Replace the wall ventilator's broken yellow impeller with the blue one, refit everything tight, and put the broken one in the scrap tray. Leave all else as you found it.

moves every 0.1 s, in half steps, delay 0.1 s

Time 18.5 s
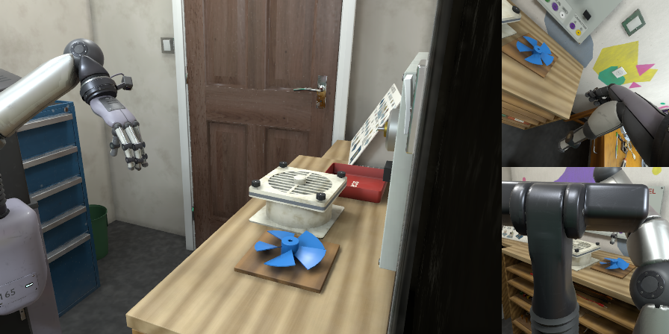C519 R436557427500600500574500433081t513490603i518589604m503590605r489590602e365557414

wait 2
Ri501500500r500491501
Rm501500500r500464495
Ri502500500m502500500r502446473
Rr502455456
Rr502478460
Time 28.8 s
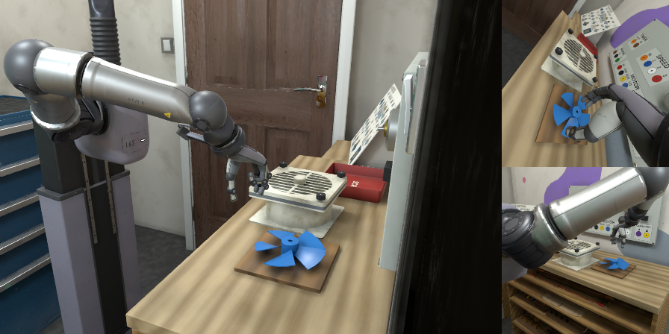C519 R498577440500600500577500564050t513508604i520570605m505570605r492533556e413515430

B500559521
B500554519
B500548517
B500542515
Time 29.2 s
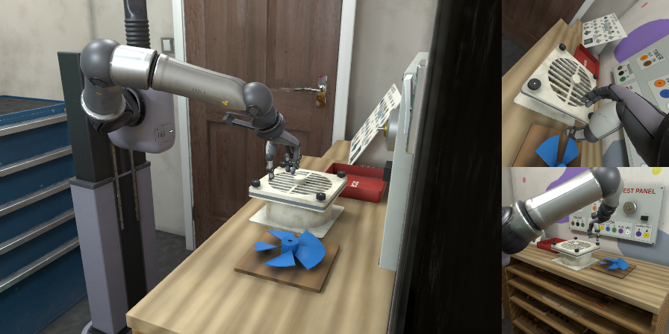C519 R516577469500600500573500569050t513508604i520570605m505570605r492533556e430515452

B500535512
B500527510
B500519507
B500511504
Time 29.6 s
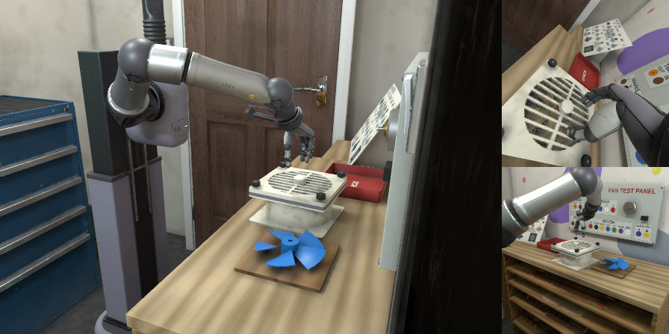C519 R525576486500600500570500571050t513508604i520570605m505570605r492533556e439515464

hold
hold
R502514507500528500500 B500500500
R510532517500556500500
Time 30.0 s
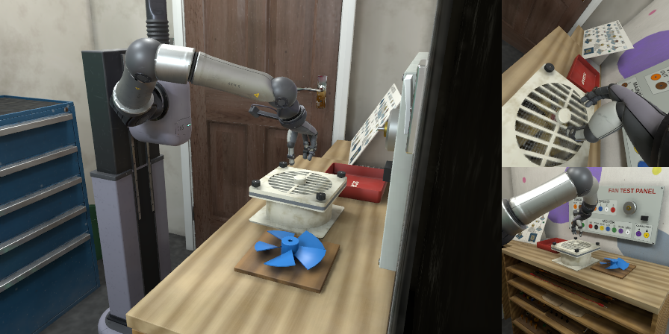C519 R526577487500600500570500571050t513508604i520570605m505570605r492533556e439515466

R515542527500574500500
R513544527500580500500
R508544517500580500500
R504542507500576500500
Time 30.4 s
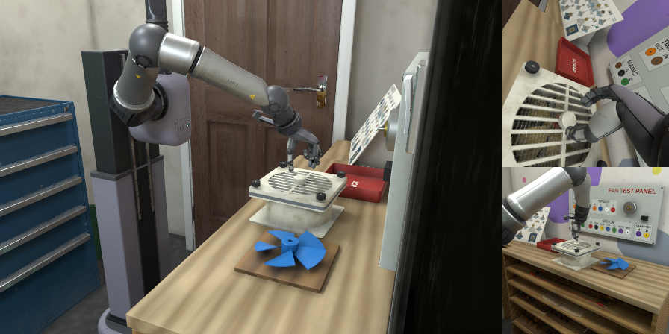C519 R528584491499600500594500534050t513508604i520570605m505570605r492533556e444503478

R502530501499554498500
R501518498
hold
hold
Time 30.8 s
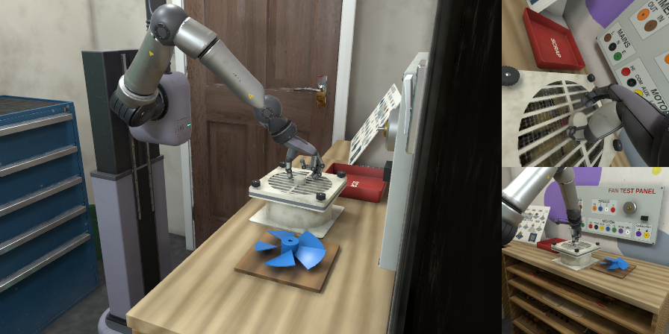C519 R529590491501600500600499504050t513508604i520570605m505570605r492533556e449497489

hold
R499500504
hold
R498500501t500506500i500495500m500496500
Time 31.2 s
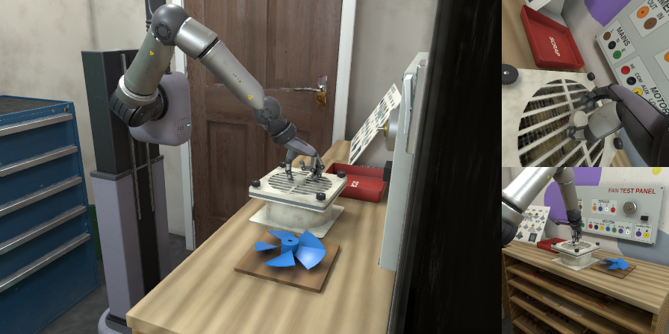C519 R529590491501600500600499504050t513508604i520570605m505570605r492533556e449497489

R494498492t500513500i500488500m500488500
R490498485t500513500i500488500m500488500
R489498487t500508500
R494498492t499501500i500502500m500503500r500500499
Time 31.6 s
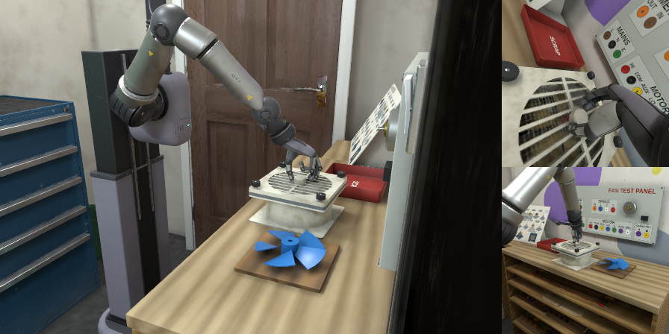C519 R527590490500600500600500505030t514517604i520559605m505560605r492533556e448497488

Rt499506499i500501500m500502499r500500498
R500498500t500511497i499497499m500498498r500500497
Rt500512497
Rt501515496i499491498m500492498r500500498
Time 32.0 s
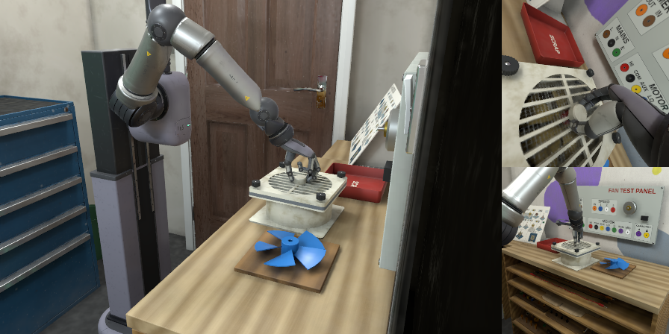C519 R527590489500600500600500505027t513521604i519560605m505560604r492533553e447498487

Rt501515496r500500498
Rt501517496i499490498m500493499r500500498
Rt501517495r500500498
R499498502t501518495i499490498m500493498r500500498
R488498507500494500500r500500498
R475498514500490500500r500501498
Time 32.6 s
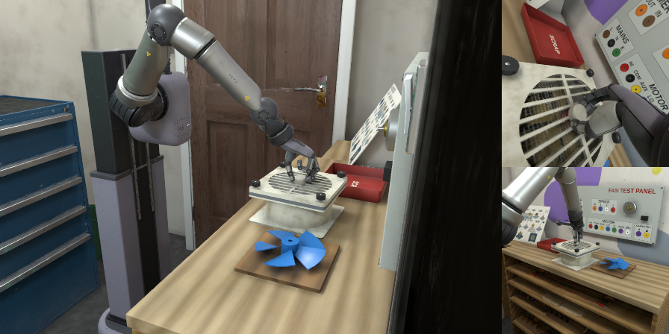C519 R527590489501600500600499505025t513521604i520559605m505558604r492533550e447497487

R464498517499486502500
R462498518499486502500
hold
R490498507500498500500i499488497m500491497r500501499
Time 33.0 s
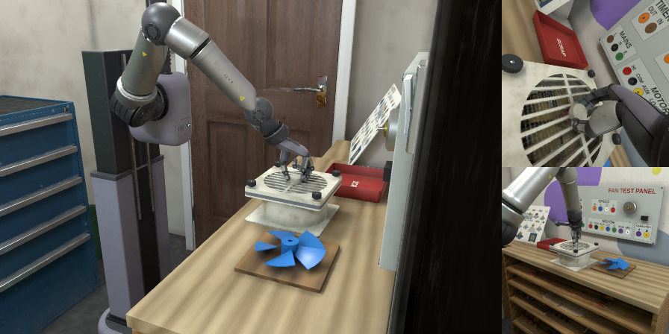C519 R522590491500600500599500512025t514522604i520560606m505559605r492534548e443497484

hold
hold
hold
Rt500509498i499494499m500496499
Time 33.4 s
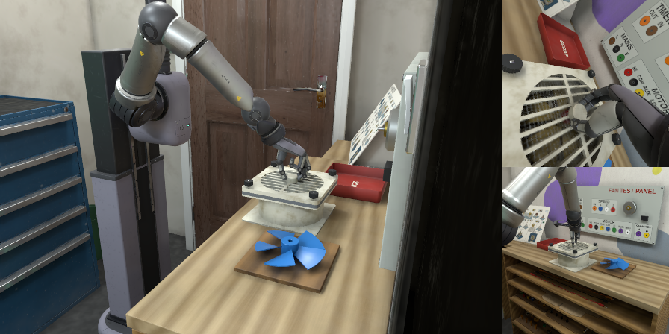C519 R521590491501600500599499512025t514522604i520560605m505559604r492535547e443497485

R499496502500502500500t500501500i499500500m499500500
R499492502t500499500i500502500m500502500
R499486502500500500500t500498500i500502500m500502500
R499476502
R492468500499496502500
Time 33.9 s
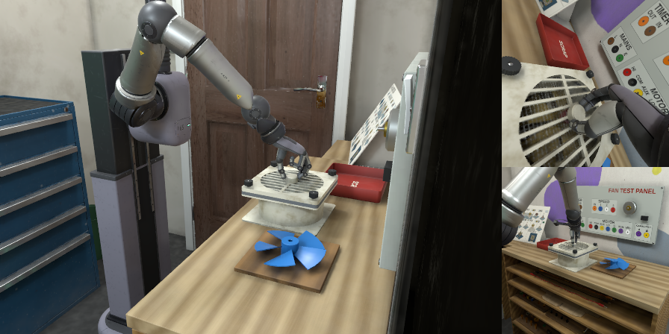C519 R521588491501600500599499512030t514519604i520562606m505561605r492535547e442496485

R459460491499480502500t500498500r500499502
R425452479500464500500t499498500r500499504
R398454470500452500500i500499500r500499505
R391462468500446500500r500499505
